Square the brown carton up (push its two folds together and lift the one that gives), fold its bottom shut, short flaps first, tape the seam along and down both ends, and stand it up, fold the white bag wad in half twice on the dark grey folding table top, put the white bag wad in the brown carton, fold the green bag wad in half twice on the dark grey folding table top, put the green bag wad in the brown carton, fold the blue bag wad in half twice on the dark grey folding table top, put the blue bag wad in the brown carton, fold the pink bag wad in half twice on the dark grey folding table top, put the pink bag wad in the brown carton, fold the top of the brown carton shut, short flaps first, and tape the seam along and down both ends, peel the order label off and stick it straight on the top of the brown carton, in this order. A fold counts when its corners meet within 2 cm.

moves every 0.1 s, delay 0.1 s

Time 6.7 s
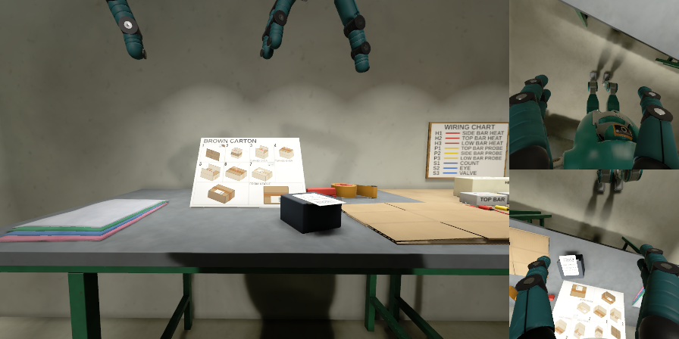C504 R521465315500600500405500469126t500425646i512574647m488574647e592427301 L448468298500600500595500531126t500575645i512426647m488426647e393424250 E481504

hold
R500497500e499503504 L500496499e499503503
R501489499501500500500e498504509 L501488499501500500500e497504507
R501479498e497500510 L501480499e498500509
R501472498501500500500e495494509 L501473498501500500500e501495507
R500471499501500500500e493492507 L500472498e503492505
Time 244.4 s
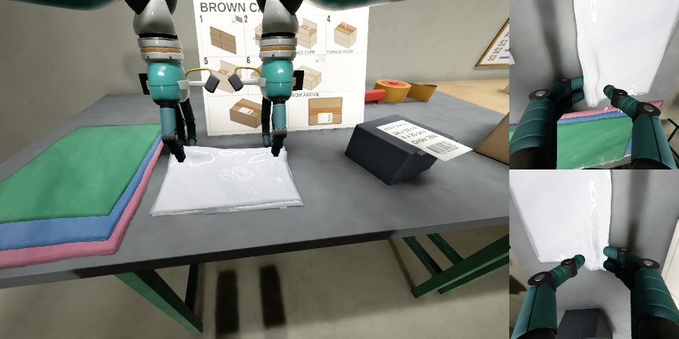C541 R509552329501598481493519598026t500478645i512521647m488521647e569483297 L466550326501598481507481402027t500523645i512479647m488478647e417483281 E493540

R500491501t500490500i500510500m500511500 L500491501t500510500i500489500m500490500
R500480502t500485500i500515500m500515500 L500480502t500514500i500485500m500486500e498486503
R500475501t500488500i500512500 L500474503
R499476498 L499477503
R500482494500494500500 L500484503500495500500
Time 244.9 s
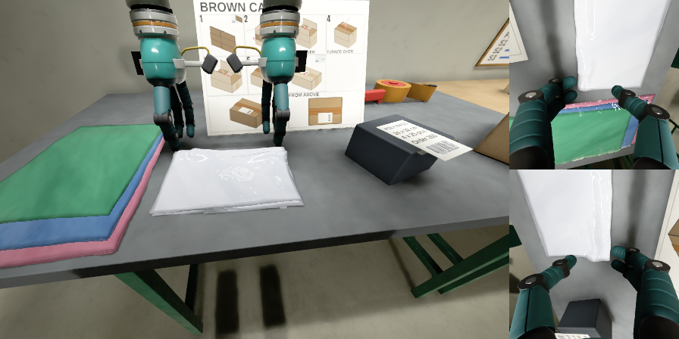C541 R509544329501598481493519598053t500464645i512534647m488534647e570480297 L466542327501598481507481402052t500536645i512466647m488466647e416479282 E493540

R501490491501487501500 L500493502501487501500
R501497486501482501500 L500498501501482502500
R502499484501481502500 L500499501502482502500
R502500483501482502500 L500499501502482502500
R501501482501482502500 L499500501502482502500
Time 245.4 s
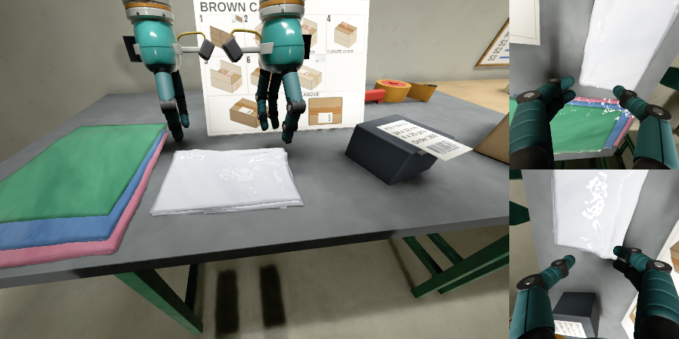C541 R510540323503599484467516593055t500463645i512535647m488536647e574478297 L466539328503599484533484407055t500537645i512464647m488464647e414477281 E493540

R501501482501482501500 L499501501502482502500
R502500483501482501500 L500501501502482502500
R502500483501482502500 L500500502501482502500
R502500483501482502500 L500500502501482502500
R502500483501482502500 L501501501502481502500e497497499
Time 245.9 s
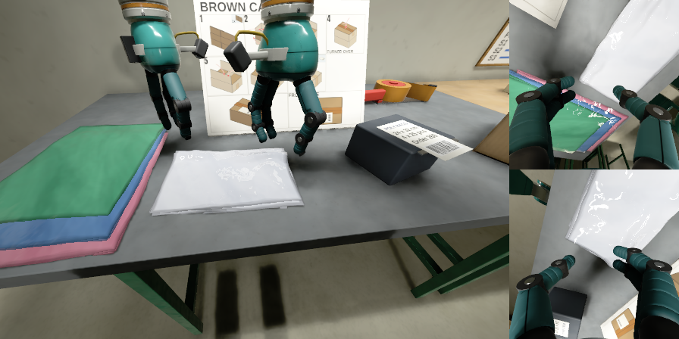C541 R510540313505599488437512577055t500463645i512535647m488536647e579478296 L465539328504599488563488423055t500537645i512464647m488464647e413478281 E493540

R501500483501482502500 L501501501502482502500
R501500483501482501500e506496499 L501500501502482502500
R502501483501482501500 L501501500502482502500
R500500484502481502500 L502501501502482502500
R499500485501481502500 L503500501502482502500
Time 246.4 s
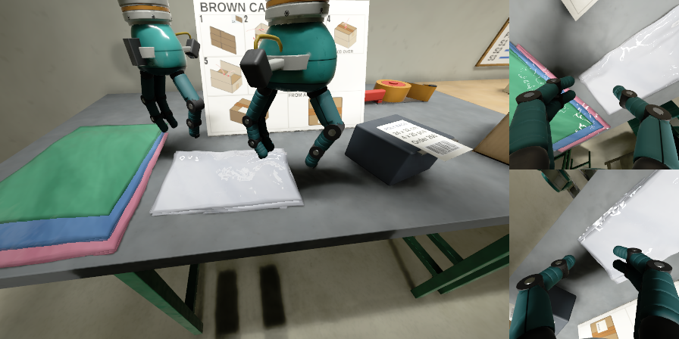C541 R511540304505600493414508551055t500463645i512535647m488536647e582477295 L466539329504600493586493449055t500537645i512464647m488464647e411477280 E493540

R496500488501482502500 L505500500502482502500
R493501490501483502500 L506500500502482502500
R486500493501483501500 L513500499501483502500
R479500497501484501500 L521499498501484502500
R474500501501484502500 L527499497502484502500
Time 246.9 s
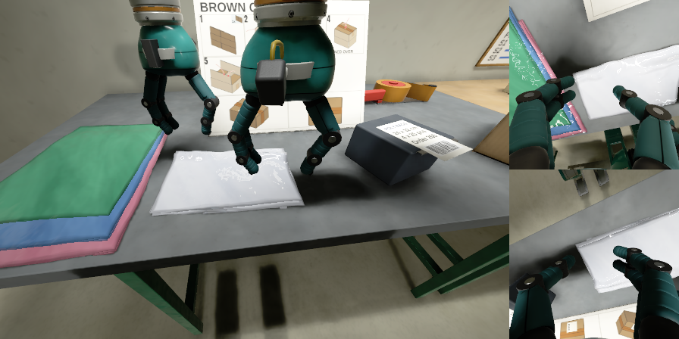C541 R506540299504600497402504520055t500463645i512535647m488536647e581478296 L471539329502600496598498480055t500537645i512464647m488464647e413478281 E493540

R471500503501484502500 L529499496502484502500
R470500505502484502500 L530498495502484501500e521497507
R470500505502484502500 L530497495502484501500
R479500503501489501500 L522498496501489501500
R491500501 L509500498
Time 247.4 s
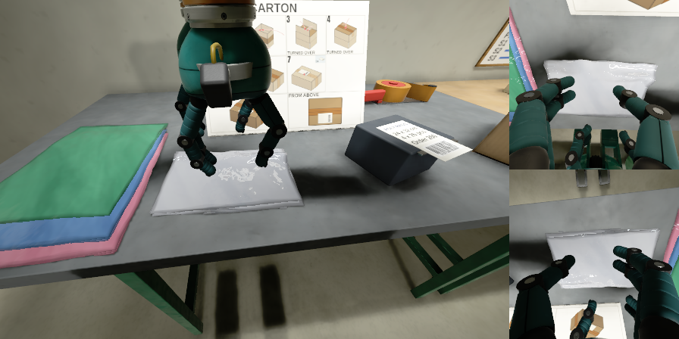C541 R491540301501600500400501490055t500463645i512535647m488536647e567478298 L486539326500600500600500509055t500537645i512464647m488464647e424477284 E493540

L501500500500499500500
hold
L500500500
hold
hold
R500499500
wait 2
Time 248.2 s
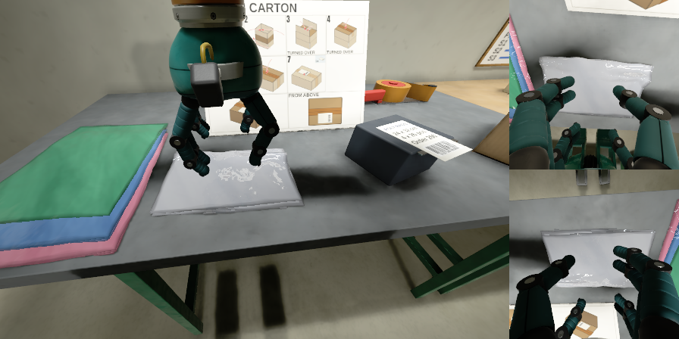C541 R490540301501600500401501489055t500463645i512535647m488536647e565478298 L487539326499600500599501511055t500537645i512464647m488464647e426478284 E493540

hold
R498514499 L501514500500501500500
R497528498 L502528500500503500500
R497533497500501500500 L503533500500503500500
R497528498 L502527501500502500500
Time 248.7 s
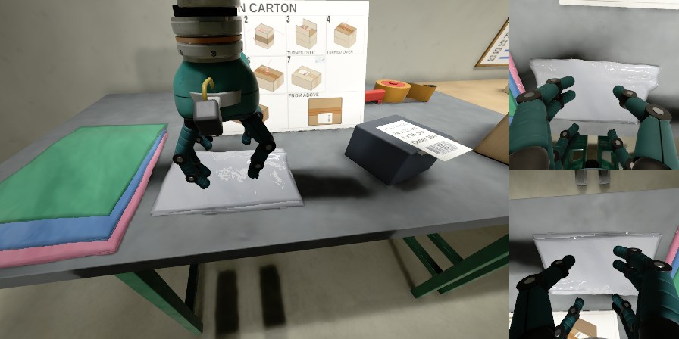C541 R489548300501600500401501489055t500463645i512535647m488536647e564481298 L488546326499600499600501509055t500537645i512464647m488464647e427481284 E493540

R498519498 L501519500500502500500
R500511499 L500512500
R500507500 L500507500
R500507500 L500507499
R500504500 L500504500
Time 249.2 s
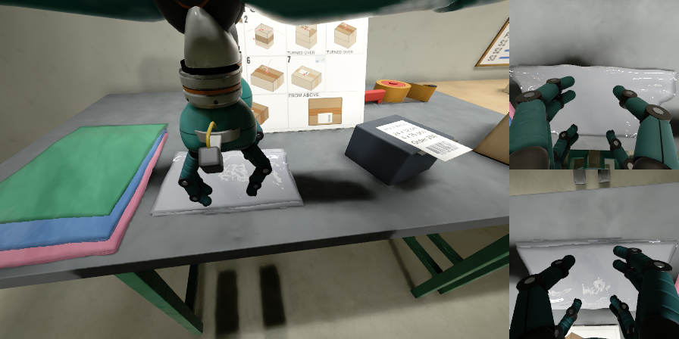C541 R488555300501600500400501490055t500463645i512535647m488536647e563487296 L488554326499600500600501506055t500537645i512464647m488464647e429486283 E493540

R500502500
Ri500501500
L500501500
hold
L500501500
Ri500502500
R501502500500500500500 L500502500
R501503500499500501500m500502500 L500503500t500501501m500499500
Ri500502501 L500503500500500499500
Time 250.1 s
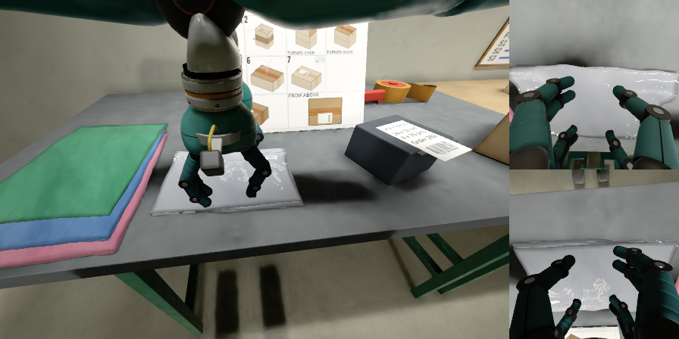C541 R488556300499600500400499490055t500463645i512535646m488535646e563487296 L488555326500600500600500507055t500537645i512464647m488464647e429487283 E493540

Li500501500
Ri500502501 Lt500502500
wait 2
R500503500
Rt500499501m500502501
R500503500500500500500t500505500i500496500m500496500 L500504500t500496500i500505500m500505500
Ri500495500 Lt500495500
Ri500495500m500495500
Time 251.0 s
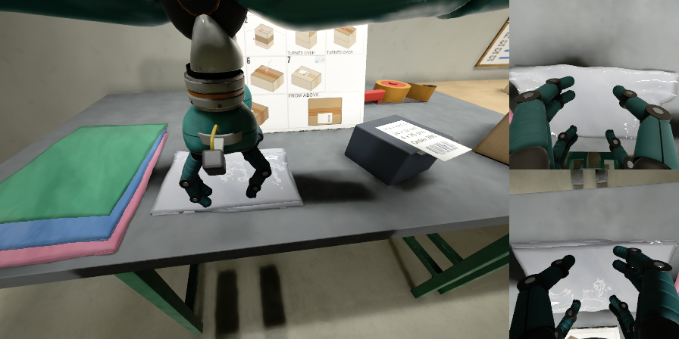C541 R488556300498600500401498490054t500463646i512535647m488535646e564488296 L488555326500600500600500507055t500536645i512464646m488464646e428487283 E493540

R501504500t500505500i500495500m500495500 Lt500495500i500505500m500505500
Rt500505500i500495500 L499503500t500495500i500505500m500505500
Rm500496500
R501503500t500505500i500496500m500496500 Lt500495500i500505500m500504500
Ri500496500m500496500 L500504500i500505500m500504500
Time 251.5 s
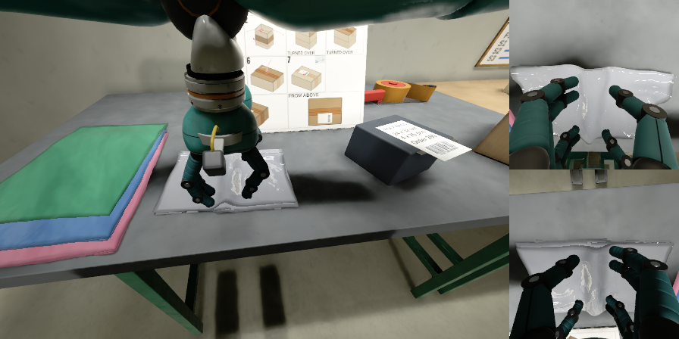C541 R488556300498600500401498490042t500470645i512529646m488529646e564488296 L488555326501600500600499506043t500530645i512470646m488471646e428487283 E493540

Rt500504500i500496500 Lt500495500m500504500
Rt500504500i500496500m500496500 Lt500496500i500504500m500504500
Rt500504501i500496501 Lt500496500i500504500m500504500
R501504501t500504501i500496501m500497501 Lt500496500i500504500m500504500
Rt500504500i500496500m500497501 Lt500496500i500504500m500504500
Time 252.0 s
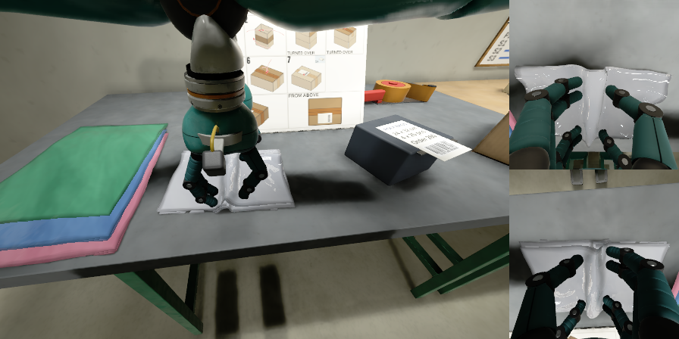C541 R488556300498600500401498490031t500476645i512524646m488524646e564488296 L489555326501600500600499506032t500525645i512476646m488476646e428487283 E493540

Rt500505500i500495500m500496501 Lt500496501i500504501m500504501
R501504500t500505500i500495500m500496500 Lt500496501i500504501
R501503500t500505500i500496500m500496500 L499505500t500496500i500504500m500504500
Rt500505500i500496500m500496500 Lt500495500i500505500m500505500
R501504500t500505500i500496500m500496500 L498504500t500495500i500505500m500505500
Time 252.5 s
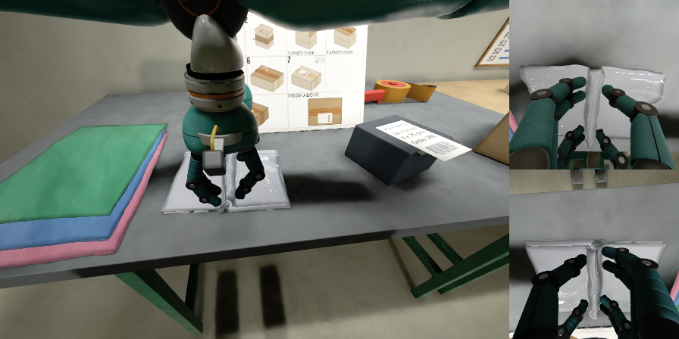C541 R488556300498600500401498490019t500483645i512519646m488519646e564488296 L489555326501600500600499506021t500519645i512481647m488481647e428487283 E493540

Rt500505500i500496500m500496500 Lt500496500i500504500m500504500
Rt500505500i500496500 Lt500495500i500504500m500504500
Rt500505500i500496500m500496500 Lt500495500i500505500m500505500
Rt500505500i500496500 Lt500500499
Rt500499500i500496500m500496500 L499505501t500501500i500505500m500505500
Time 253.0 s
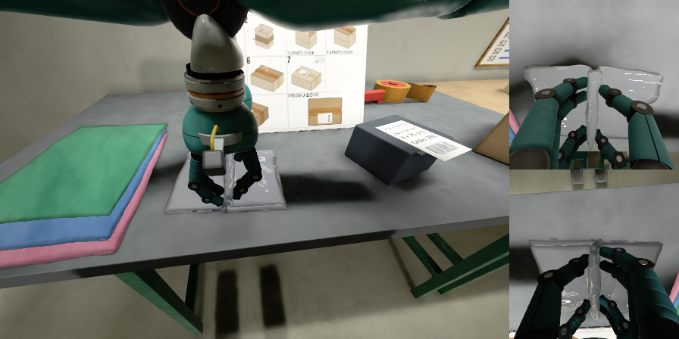C541 R488556300498600500401498490008t500489646i512515646m488514646e564488296 L489555326501600500600499506011t500515646i512486647m488486647e428487283 E493540

Ri500495500m500496500 Li500506500m500506500
R501504501m500496500 Li500506500
Ri500495500m500496500 L500504500i500506500m500501500
Ri500495500m500495500 Lt500498499i500502499m500502499
R501504500i500498500 Lt500488495i500509496m500509496
Ri500501500m500495500 Lt500478490i500516492m500517493
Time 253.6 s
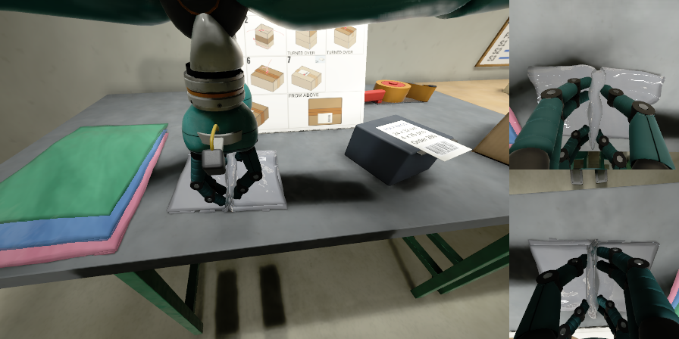C541 R488556300498600500401498490006t500486646i512510647m488510647e564488296 L488555326500600500600500507010t500517646i512490647m488489647e428487283 E493540

Ri500501500m500495500 Lt500472486i500521489m500522490
Rm500495500
R502504500t500506497i500495498m500496498 Li500517491m500519491
Rt500516492i500488495m500489494 L499504501t500476487m500518491
Rt500525487i500481491m500483490
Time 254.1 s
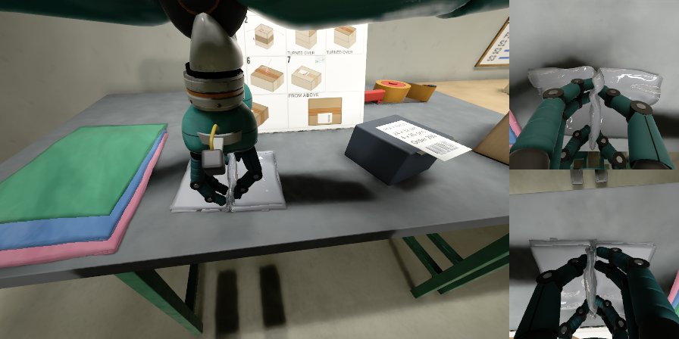C541 R488556300498600500401498490003t500488645i512509646m488506646e564488296 L489555326501600500600499506000t500512644i512497644m488494645e428487283 E493540

Rt500525487i500482492m500482491 Li500514493
R500503500i500483492 L499505500m500516492
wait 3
R500497500500501499500 L499498500
R500491500500502499500 L499492501
R500486500500502499500 L500486501
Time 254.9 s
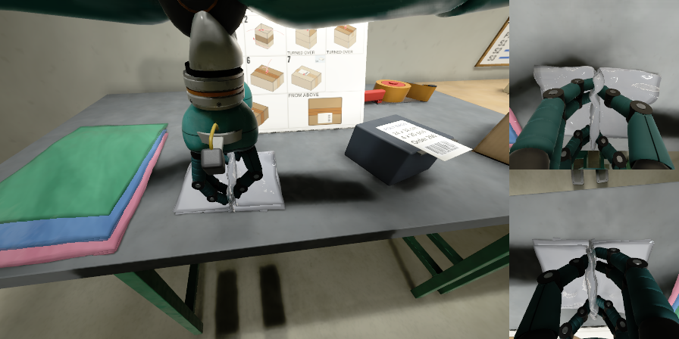C541 R488555300499600500400499491000t500489644i512507645m488506646e564487296 L488554326500600500600500506000t500512644i512497644m488494645e428487283 E493540

R502484499500502499500 L501483500
R505481499 L504481500
R507478500 L507477501
R508475500 L509475502
R510475500 L509475501
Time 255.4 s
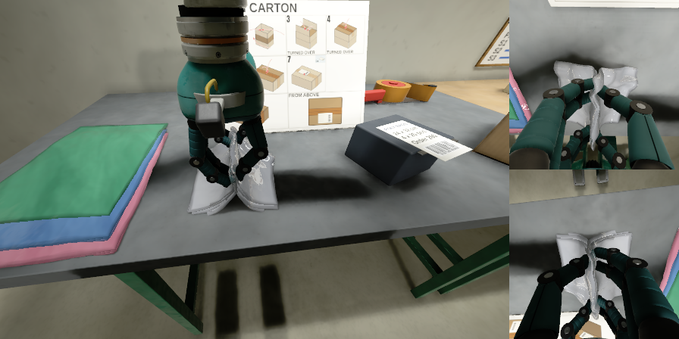C541 R491545300500600500400500493000t500490645i512507645m488506646e566482297 L491543326500600500600500506000t500512644i512497644m488494645e428482284 E493540

R510475500 L510475501
R511477500 L511477501
R511481500 L512481502
R512485500 L513484502
R513487501 L513486502e513488503
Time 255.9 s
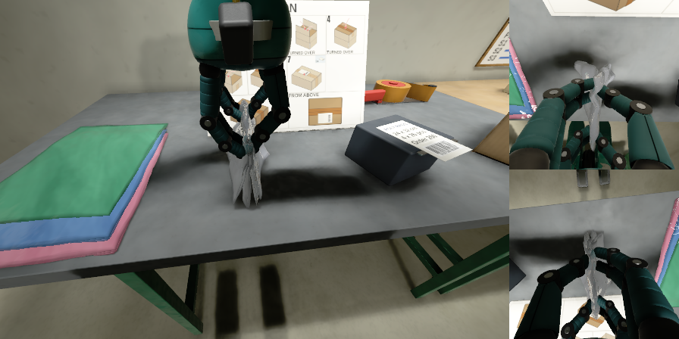C541 R496532301500600500400500493000t500490645i512507645m488506646e571475298 L496531326500600500600500506000t500512644i512497644m488494645e433476286 E493540

R514487500 L513487502
R514487500 L514487502
R513489500 L513489502
R508494500 L509493501
R503498500
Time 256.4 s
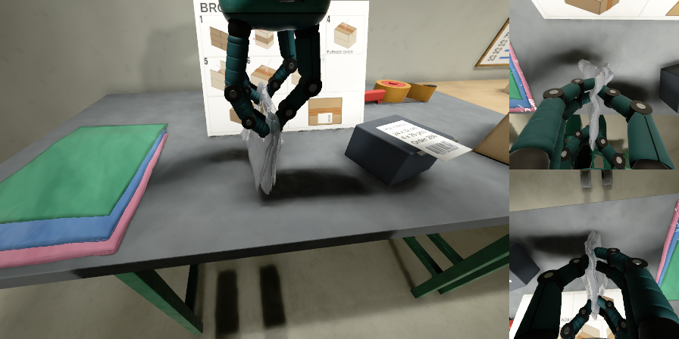C541 R503526301500600500400500493000t500490645i512507645m488506646e578471297 L503524327500600500600500506000t500512644i512497644m488494645e440470287 E493540

hold
L499501501
hold
hold
R499503499500500494500 L499504501501499494500
R498505499501500488500 L498506501501499488500
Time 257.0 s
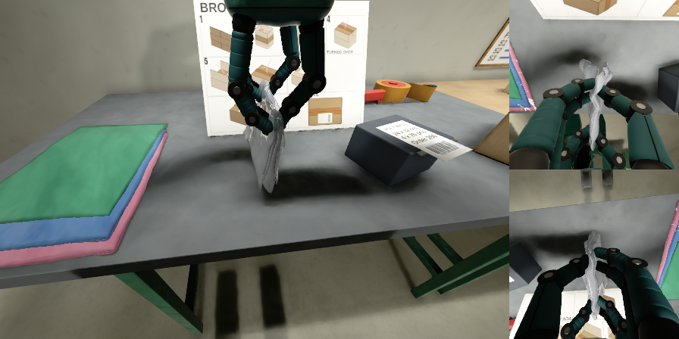C541 R504525301501600500400501493000t500490645i512507645m488506646e579471297 L504524327501600500600499506000t500512644i512497644m488494645e441470287 E493540

R496506499501500485500e469492506 L496506501501500485500
R497506499501500484500e467487505 L497506501501500484500
R498506499501500484500e467483503 L498507501502500484500
R498506499501500485500e466482501 L498506501502500485500
R498506499501500485500e466483500 L497506501501500485500
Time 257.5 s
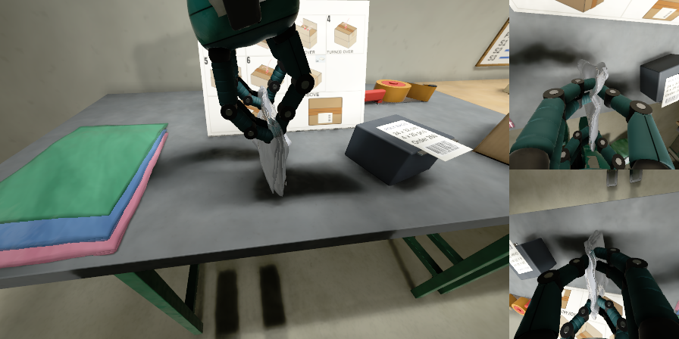C541 R504528301528596502404528493000t500489645i512507645m488506646e564465299 L504526327528596502596472506000t500512644i512497644m488494645e427478284 E493540

R498506499501500486500e467486498 L497507501501499485500
R498504500501500491500e478492498 L498505501501499491500
hold
L501501501500500499500
R501501499 L500501501
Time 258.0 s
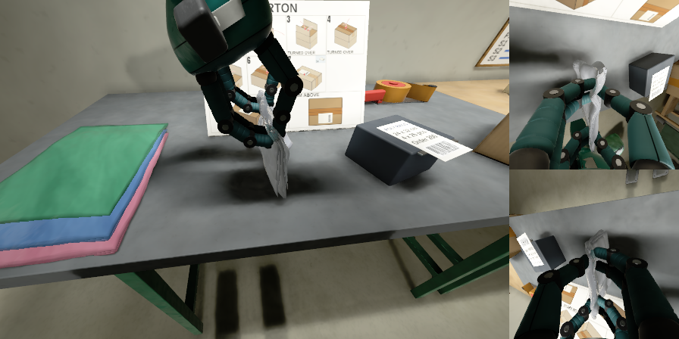C541 R504529301544590503410544494000t500489645i512507645m488506646e552459299 L504528327543590503590457506000t500512644i512497644m488494645e419485281 E493540

hold
hold
hold
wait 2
R496508499e493498499 L496508500
R492515499e487497498 L492514500
